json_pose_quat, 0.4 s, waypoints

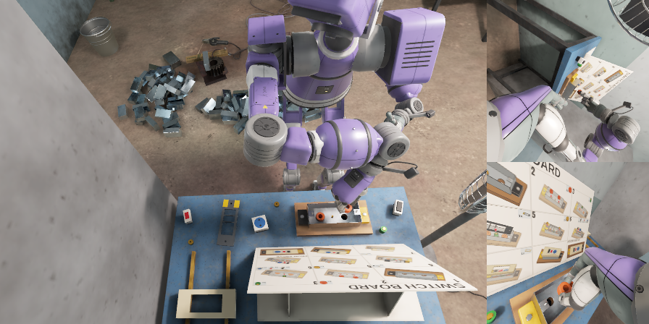R 455 11 952, 7 5 -100, 54 -84 0, 10, tips 15 28 124, 15 62 125, 7 44 63, -10 42 56. L 214 158 952, 34 -63 70, -69 34 64, 96, tips 15 12 123, 21 -106 124, 4 -106 125, -13 -107 122. Base. Camera 758 -184 1732, -51 -10 -86, -1 99 -12
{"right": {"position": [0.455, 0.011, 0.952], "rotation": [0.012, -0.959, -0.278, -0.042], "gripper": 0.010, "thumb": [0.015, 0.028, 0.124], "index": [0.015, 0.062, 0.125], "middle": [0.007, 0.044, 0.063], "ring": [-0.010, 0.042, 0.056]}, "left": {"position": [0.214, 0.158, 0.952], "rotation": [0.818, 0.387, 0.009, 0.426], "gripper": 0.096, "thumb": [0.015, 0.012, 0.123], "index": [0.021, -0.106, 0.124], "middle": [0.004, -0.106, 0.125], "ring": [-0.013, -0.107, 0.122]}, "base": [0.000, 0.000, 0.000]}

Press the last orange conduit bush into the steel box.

{"right": {"position": [0.456, 0.010, 0.919], "rotation": [0.019, -0.959, -0.278, -0.043], "gripper": 0.000, "thumb": [0.020, 0.068, 0.105], "index": [0.023, 0.024, 0.104], "middle": [0.007, 0.045, 0.064], "ring": [-0.010, 0.043, 0.057]}}
